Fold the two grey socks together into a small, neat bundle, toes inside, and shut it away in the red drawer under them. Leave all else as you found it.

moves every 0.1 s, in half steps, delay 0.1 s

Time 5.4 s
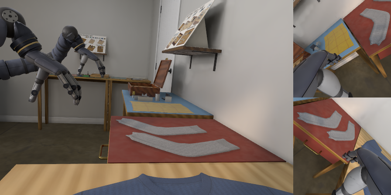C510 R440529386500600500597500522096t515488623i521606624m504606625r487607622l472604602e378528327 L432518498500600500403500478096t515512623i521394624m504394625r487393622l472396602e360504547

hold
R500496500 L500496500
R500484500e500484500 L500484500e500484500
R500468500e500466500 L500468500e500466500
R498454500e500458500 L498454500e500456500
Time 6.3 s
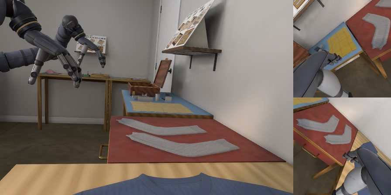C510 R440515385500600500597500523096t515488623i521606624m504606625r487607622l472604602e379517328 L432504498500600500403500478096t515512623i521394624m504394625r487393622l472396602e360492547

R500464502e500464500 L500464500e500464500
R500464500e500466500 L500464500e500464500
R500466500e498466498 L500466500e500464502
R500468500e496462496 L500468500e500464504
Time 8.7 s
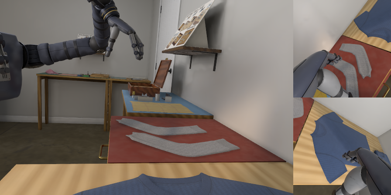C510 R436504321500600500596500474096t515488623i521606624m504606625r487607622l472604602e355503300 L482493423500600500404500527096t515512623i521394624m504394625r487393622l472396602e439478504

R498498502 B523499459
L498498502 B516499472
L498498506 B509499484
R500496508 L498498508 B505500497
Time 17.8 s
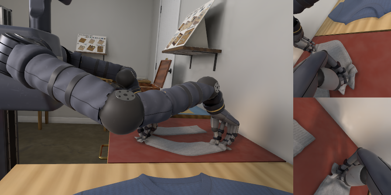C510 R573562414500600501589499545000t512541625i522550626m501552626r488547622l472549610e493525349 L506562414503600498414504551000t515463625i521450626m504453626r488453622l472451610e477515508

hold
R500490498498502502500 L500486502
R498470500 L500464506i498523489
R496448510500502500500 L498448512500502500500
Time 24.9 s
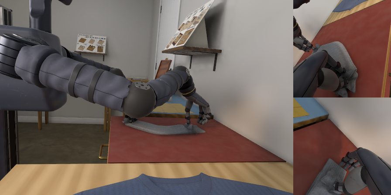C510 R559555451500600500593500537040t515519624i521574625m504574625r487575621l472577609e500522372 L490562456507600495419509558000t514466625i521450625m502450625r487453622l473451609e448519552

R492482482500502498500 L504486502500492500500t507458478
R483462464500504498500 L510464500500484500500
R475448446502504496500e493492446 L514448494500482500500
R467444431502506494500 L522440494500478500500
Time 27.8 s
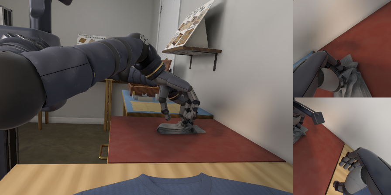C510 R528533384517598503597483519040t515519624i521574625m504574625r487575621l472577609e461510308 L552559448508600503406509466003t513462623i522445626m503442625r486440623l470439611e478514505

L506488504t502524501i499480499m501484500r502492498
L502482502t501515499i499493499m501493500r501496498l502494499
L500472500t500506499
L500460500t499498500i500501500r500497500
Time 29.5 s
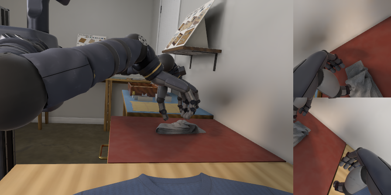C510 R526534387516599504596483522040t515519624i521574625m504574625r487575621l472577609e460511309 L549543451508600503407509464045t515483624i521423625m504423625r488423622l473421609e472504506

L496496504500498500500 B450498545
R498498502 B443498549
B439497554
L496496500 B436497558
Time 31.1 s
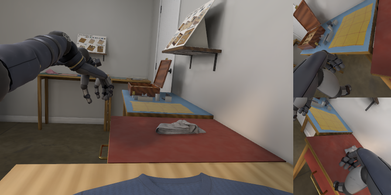C510 R461533421513598511575483564040t515519624i521574625m504574625r487575621l472577609e439511321 L452542489506600507435509425045t515483624i521423625m504423625r488423622l473421609e360504502

hold
R520502506500504500500t500498500i500503500m500502500r500502500l500503500 L496500474502508496500t500497500i500503500m500503500r500503500l500504500 B500500500
R546508517500508502500 L497504448504516492500t500496500i500505500m500505500r500505500l500505500
R566514523498512504500t500498500i500502500 L495510426506520488500t500496500m500505500r500505500l500505500
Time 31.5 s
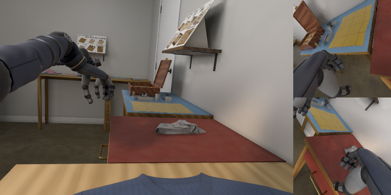C510 R463533422514598511576483563040t515519624i521575625m504575625r487575621l472577609e440511322 L452542487507600507433510426044t515483624i521424625m504423625r488423622l473421609e360505502

R580516527498516502500 L494510412508524484500t500496500i500505500m500505500r500505500l500505500
R583516529498518502500 L494510404508528484500t500497500i500504500m500505500r500505500l500505500
R585514530498518502500 L494508402508530484500t500497500i500504500l500503500e508508488
R587514530500518502500 L492508404508530484500t500496500e510504486
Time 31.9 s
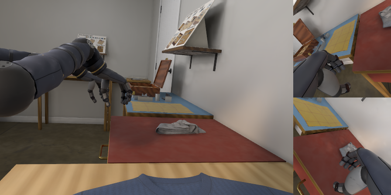C510 R479537427511599508583486554044t515517624i521577625m504576625r487577621l472580609e444515333 L451544468519598511423522440032t515478624i521430625m504430625r488430622l473428609e361508501

R587516530500518500500 L492508404508528484500t500497500e512508482
R587516532498518500500 L494510402508528484500t501489498i500506499m500503499e518512472
R587516532498516502500 L494510404508528484500t500498500i500501500m500501500e519514470
R587516532498516502500 L494512404508528484500t499501500i500499500m500499500
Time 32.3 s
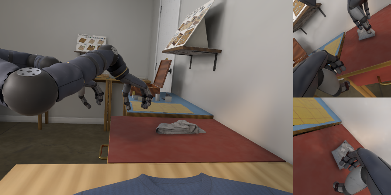C510 R499540434510599505590489543044t515517624i521577625m504576625r487577621l472580609e448517346 L450545447534593512415536461024t516473624i521434625m504433625r488432622l473430609e364510496

R585516530498518500500 L496518406508528484500e515540466
R578526525500516500500 L501536418508524486500m500499500e509570460
R566536523500512500500 L511556432506520488500e499592458
R542538515 L521574458e489594462
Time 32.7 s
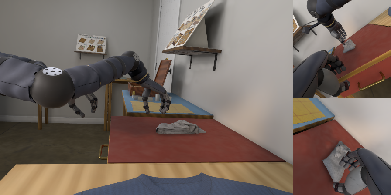C510 R517545440508600503594492532044t515517624i521577625m504576625r487577621l472580609e450517363 L450550426546588510414547481026t515473624i521433625m504432625r488432622l473430609e367519488

R518536506 L526586482e483590462
R504522500 L526588496e475584466
R500506500 L524582502e475570470
L520564506
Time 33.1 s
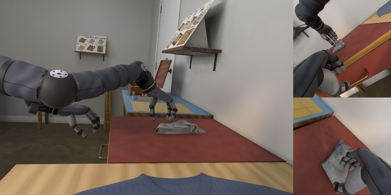C510 R522552442508600502595492529044t515517624i521577625m504576625r487577621l472580609e450519368 L456568420549587509414550486026t515474624i521433625m504432625r488432622l473430609e364539479

L514546506
L508524502
L502508500
hold
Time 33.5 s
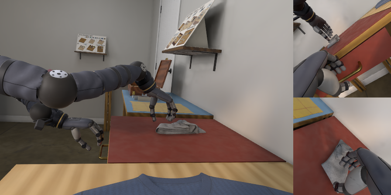C510 R523552442508600502595491529044t515517624i521577625m504576625r487577621l472580609e450519368 L459579421549587509415550486026t515474624i521433625m504432625r488432622l473430609e362545475

hold
hold
R500516500
R502530502
R502534502
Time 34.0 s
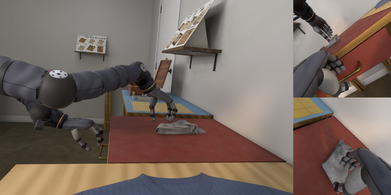C510 R523553442508600502595491529044t515517624i521577625m504576625r487577621l472580609e450520368 L459579421549587508415550485026t515474624i521433625m504432625r488432622l473430609e362545475

R500530500
R498526500
R498522500
R500514500
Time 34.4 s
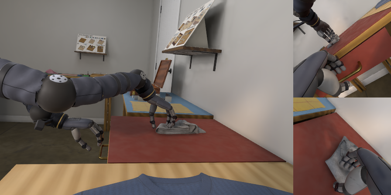C510 R523560442508600502595491529044t515517624i521577625m504576625r487577621l472580609e449522368 L459579421549587508415550485026t515474624i521433625m504432625r488432622l473430609e362545475

R500506500
hold
Rm501501501
Rt500505500i500496500m500497501r500496500l500496500
R502506500i500495500m500496500r500495500l500495500
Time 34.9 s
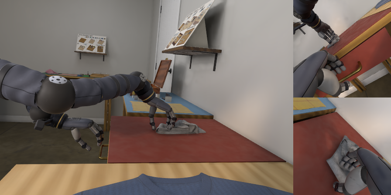C510 R523561442509600503595491529044t515517624i521576625m504576625r487577621l472579609e449523368 L459579421549587509415550485026t515474624i521433625m504432625r488432622l473430609e362545475

R504506502t500505500i500495500m500495500r500495500l500495500
R504506502t500505500i500495500m500495500r500495500l501495500
R504506500t500504500i500495500m500495500r500495500l501495500
R504506500t500504500i500495500m500495500r500495500l500495500
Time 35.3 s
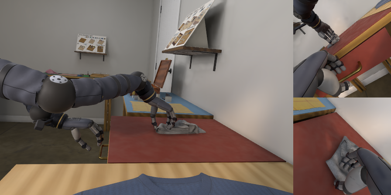C510 R524561443509600503595491529032t515524625i521572626m504571625r487570621l472573609e449522369 L459579421549587509415550485026t515474624i521433625m504432625r488432622l473430609e362545475

R504508502t500504500i500494500m500495500r500495500l500495500
R504510502t500505500i500494500m500495500r500495500l500495500
R504512500t500505500i500494500m500495500r500495500l500495500
R504512500t500505500i500493500m500495501r500495500l500495500
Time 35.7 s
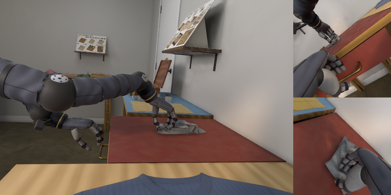C510 R525561443509600503595490529023t515528625i521566626m504566625r487564621l472566609e449522370 L459578421549587509415550485026t515474624i521433625m504432625r488432622l473430609e362545475

R504512502t500505499i500493499m500495500r500495500l500495500
R504514500t500506499i500492499m500495500r500495500l500495500
R504514500t500506500i500493500m500494500r500495500l500495500
R504512500i500494500r500495500l500495500
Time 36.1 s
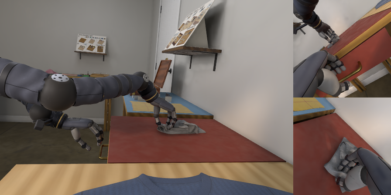C510 R526561444509600503595490529013t515533624i521560626m504561625r487558622l472560609e449522371 L459578421549587509415550485026t515474624i521433625m504432625r488432622l473430609e362545475

R504514500t500505500i500493499m500495500r500495500l500495500
R506514500t500507500i500491499m500494500r500495500l500495500
R506514500t500506499i500494499r500495500l500495500
Rt500503499i500498499m500494500r500494500l501494500
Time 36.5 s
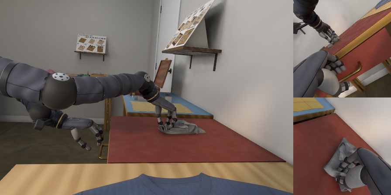C510 R527561444509600503595490529007t515534626i521555627m504556626r487552622l472554609e449521373 L459578421549587509415550485026t515474624i521433625m504432625r488432622l473430609e362545475

Rt500508498i500497499m501498499
Rt502524492i499489496m501495497
Rt504538484i498482492m501492495
Rt506546476i497477488m501489494
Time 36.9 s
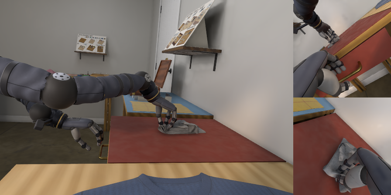C510 R528561444509600503595491529003t514534626i521551626m504553625r487548622l473549609e449521373 L459578421549587509415550485026t515474624i521433625m504432625r488432622l473430609e362545475

R500514500
hold
hold
Ri496476488
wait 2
R484504496
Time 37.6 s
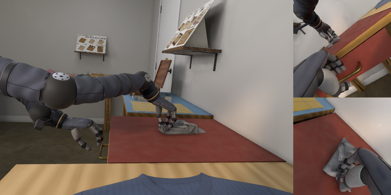C510 R527561444509600503595491529001t515537625i522552626m505553625r487548622l473549609e449521373 L459578421549587509415550485026t515474624i521433625m504432625r488432622l473430609e362545475

R464492489
R446490483
R430490479
R418494475
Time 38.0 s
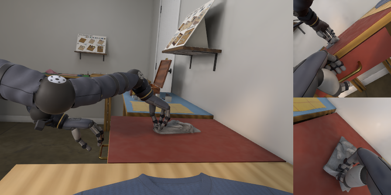C510 R519559441509600502595491529001t515538625i522552626m506554625r487548622l473549609e449522366 L459579421549587508415550485026t515474624i521433625m504432625r488432622l473430609e362545476

R412498472
R412500474
R418500475
R432500479
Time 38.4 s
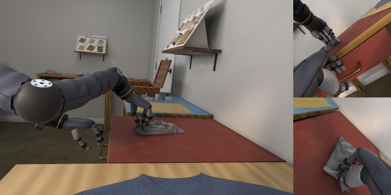C510 R500559436509600503595490529000t515538625i522552626m506554625r487548622l473549609e448524351 L459579421549587508415550485026t515474624i521433625m504432625r488432622l473430609e362545476

R446496485
R464486489
R482470496
R508456504
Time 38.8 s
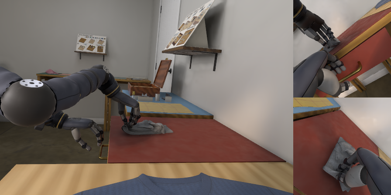C510 R490557432509600503595491529000t515538625i522552626m506554625r487548622l473549609e446523345 L459579421549587508415550485026t515474624i521433625m504432625r488432622l473430609e362545476

R534448513
R558452521
R574460527
R583476529
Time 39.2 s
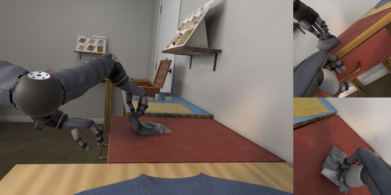C510 R499546436508600502595492529000t515538625i522552626m506554625r487548622l473549609e448519350 L459579421549587509415550485026t515474624i521433625m504432625r488432622l473430609e362545475

R587494532
R587512532
R581528529
R568546523
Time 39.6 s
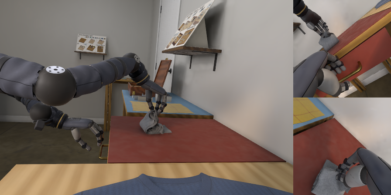C510 R518546442507600502595492529000t515538625i522552626m506554625r487548622l473549609e450517364 L459579421549587509415550485026t515474624i521433625m504432625r488432622l473430609e362545475

R554554517
R534552511
R516542506
R506526502
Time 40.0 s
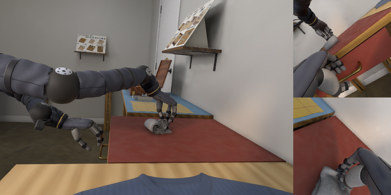C510 R528557446507600502595492529000t515538625i522552626m506554625r487548622l473549609e449518375 L459579421549587509415550485026t515474624i521433625m504432625r488432622l473430609e362545475

hold
hold
hold
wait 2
R506504502
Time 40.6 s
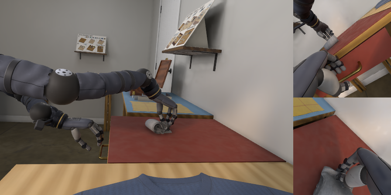C510 R528558446508600503595491529000t515538625i522552626m506554625r487548622l473549609e449519376 L459579421549587509415550485026t515474624i521433625m504432625r488432622l473430609e362545475

R512502502t504535482i497481491m499492495r500502500l499503500
R514500504t502514494i498500499m499502499r501507499l498510501
R512496504t500493499i499512499m499512500r500517500l498518501
R508490502t500486500i500514499m500513500r500517499l500515500
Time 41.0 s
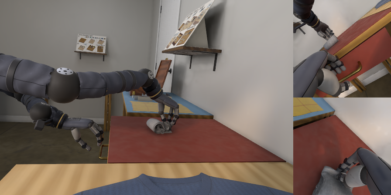C510 R530558447508600502595492529001t515539625i521554627m504556625r487551622l472552610e449518379 L459579421549587509415550485026t515474624i521433625m504432625r488432622l473430609e362545475

R504482502t500483500i500514498m500511499r501513499l501510499
R504464502500498502500i500508500m500505500r501506499l501507499
R500446500498494504500t500497500i500502500m500501500r500502500
R480442494496492508500e504482494
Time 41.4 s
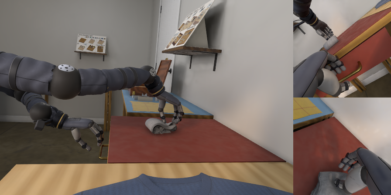C510 R532554447507600502595492530030t515524624i521570625m504569625r488568621l472568609e449515381 L459579421549587509415550485026t515474624i521433625m504432625r488432622l473430609e362545475

R460452489496490510500i500498500m500499500
R454478487498492508500
R458498487498494506500
R474506492
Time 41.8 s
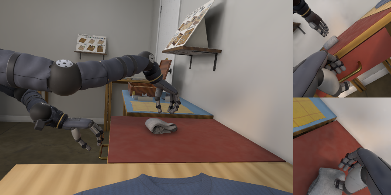C510 R525544445502600500593498536029t515525624i521568625m504569625r487569621l472571609e450513376 L459579421549587508415550485026t515474624i521433625m504432625r488432622l473430609e362545476

hold
hold
hold
hold
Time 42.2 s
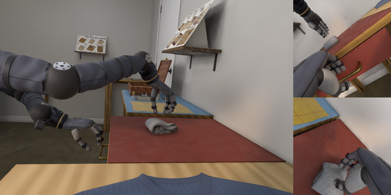C510 R521545444500600500593500537028t515525624i521568625m504569625r487569621l472571609e450514373 L459579421549587508415550485026t515474624i521433625m504432625r488432622l473430609e362545476

hold
R500502502t500496500i500505500m500505500r500505500l501505500 L512518502
R498504502500498500500t500487500i500513500m500513500r500512500l501512500 L524534502
R498506502500496500500t500479500i500521500m500518500r500521500l500520499 L524538502
R498506500500496500500t500475500i500525500m500521501r501519501l500522496 L520534502e490524476
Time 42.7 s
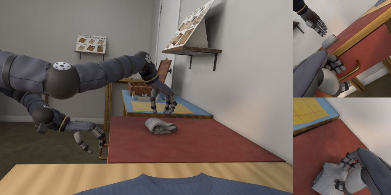C510 R521546444500600500592500538038t515520624i521573625m504574625r487574622l473577609e450514373 L462582421549587509415550485026t515474624i521433625m504432625r488432622l473430609e362546473

R498504500t501476499i500525499m500525500r500526500l500519493 L510520500e490522482
R498504502500498500500t500483498m500519499l500511495 L502506500
R498514502m500511499l499507496
R498528500
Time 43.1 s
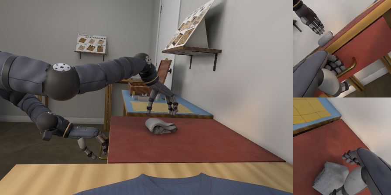C510 R521547445500600500592500540096t515491624i521604625m504603626r487604622l473600605e450515372 L465587422549587509415550485026t515474624i521433625m504432625r488432622l473430609e361549470

R500536498
R500538500
R500536500
R500532500
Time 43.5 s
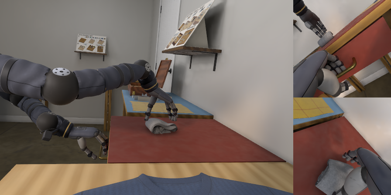C510 R521554445500600500592500540096t515488623i521606624m504606625r487607622l472602604e450518372 L465587422549587508415550485026t515474624i521433625m504432625r488432622l473430609e361549470

R500522500
R500514500
hold
R498502500
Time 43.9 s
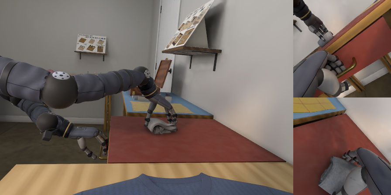C510 R521559445500600500592500540096t515488623i521606624m504606625r487607622l472602604e449520371 L465587422549587508415550485026t515474624i521433625m504432625r488432622l473430609e361549470

hold
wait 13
Rl500502499
hold
Rl500502499
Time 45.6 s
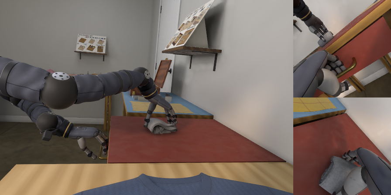C510 R521560445500600500592500540096t515488623i521606624m504606625r487607622l472602603e449520371 L465587422549587509415550485026t515474624i521433625m504432625r488432622l473430609e361549470

hold
hold
R500502500t500513502i500490501m500493500r500493500l500495503 Lt500496500i500504500m500505500r500505500l500505500
R500504500t500518502i500484501m500488500r500488500l500491505
R500504500t500516501m500488500r500489500l500491504 Li500504500m500505500r500505500l500505500
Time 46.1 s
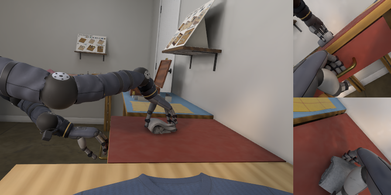C510 R521560445500600500592500540091t515494624i521599625m504602625r487603622l472602604e449520371 L465587422549587508415550485022t515472624i521435625m504435625r488434622l473432609e361549470

R500504500t500512500i500488500m500488500r500489500l501490504 Lt500497500i500504500m500505500r500505500l500505500
R500504500t500512500i500488500m500488500r500489500l501492503 Li500504500m500505500r500501500l500505500
R500504500t500514500i500488500m500488500r500489500l500487502 L496500500t500497500i500504500m500502500l500505500
Rt500513500i500488500m500488500r500489500l500486501 L476500496t500497501i500499500m500499500l500505500
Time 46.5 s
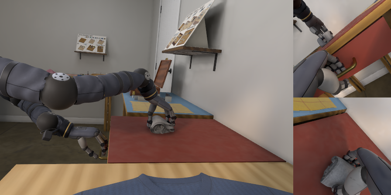C510 R521561445500600500592500540058t515511624i521582625m504586625r487588622l473590609e449521371 L465587422549587509415550485014t515469624i521439625m504439626r487437622l472438609e361549470

Rt500510500i500488500m500488500r500488500 L452500493t500497501i500499500l500505500
Rt500509500i500493500m500488500r500488500l500491499 L440502491t500496500m500500499l500505500
R498500500t501502500i500495500m500495500r500489500l500497500 L438502491t500494500l500500499
Rt501504500i500496500m500495500r500494500l500496500 L436502491t500494500l500500499
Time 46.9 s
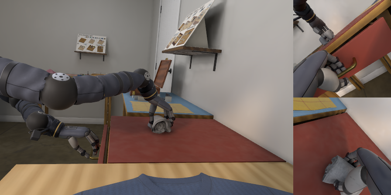C510 R521561445500600500592500540035t514522625i521571626m504572625r487574622l473574609e449521371 L455587420550586509415550486012t515465625i521437626m504437626r487436622l472442610e357552473

Rt501506498i500496499m500498499r500493500l500493500 L436504489t500495500l500499500e460536511
Rt502522494i499489497m500494498 L438502491i500502499e460536507
Rt503534488i499483495m500490497r500494499l500494500 L438502491t501491496i500507498m500504499r500503499
L438502489t502479490i499514495m500507497r500504498l500502500
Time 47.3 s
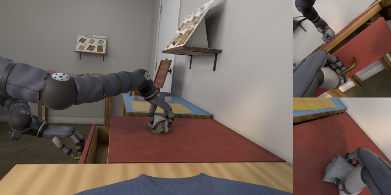C510 R521561444500600500592500540023t516529623i521566624m504568624r487567622l472567609e449521371 L441587418550586508415550486007t515459625i521437626m504437626r487436622l472441609e349559476

Rt502522492r501496499l500498500 L438502489t504469482i499520492m501511495r500506498l500502499e454538499
Rt501515495i500490497m500496499r501496500l500498500 L438502489t504469481i499520492e452538497
Rt500510498i500492499m500496500r500495500l500497500 L438500491t504471482l501503499
Rt500506499i500494499m500497500 L438498491t504472483i499517493m500507497r501505499
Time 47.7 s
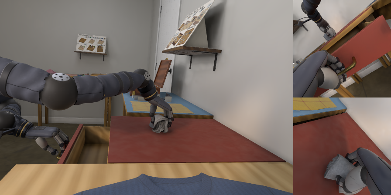C510 R521561444500600500591500540017t516533623i521565624m504566624r487565622l472565609e449521371 L427588416549587509414550486000t516453622i521441624m505441624r487438621l472441609e341566477

Rt500504499i500494499r500495499l500497500 L440496489
Rt499504499i500495499r501495499 L444496491
Rt499503500i500496500m500498500 L454498491r500505498
Rt499502500m500499500 L474498496e490502506
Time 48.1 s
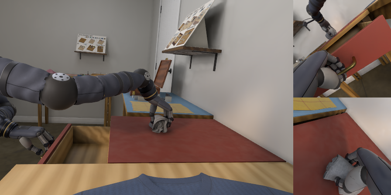C510 R521561445500600500592500540021t516529624i521565625m504565625r487562622l472562609e449521371 L415588414549587509415550486000t516453622i522441624m504442624r488439622l473441609e334570478

R498496500i500497500
R498478500500502500500t499503499l500499500 L498498500
R496456498500506500500
R484440486500508500500
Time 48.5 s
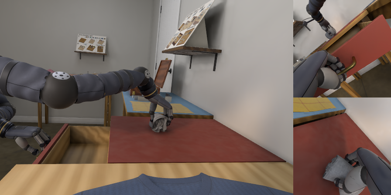C510 R521558444500600500592500539024t516526625i521565626m504565625r488561622l472561609e449520371 L413588413549587510414550486000t516453622i522442624m504442624r487439621l473441609e333570478

R468438471500510500500t499504500
R451456455502510500500
R437480443500510500500i500498499e495512422
R433494437500512500500r500497500
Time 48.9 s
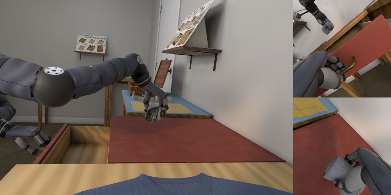C510 R513548437501600500595499532025t516525625i521565626m504565625r488561622l472561609e450517362 L413588413549587510414550486000t516453622i522442624m504442624r487439621l473441609e333570478

R433498437500512502500
R431498437498512502500
R431498437498512502500i500497500r500498499
R435498441500510502500
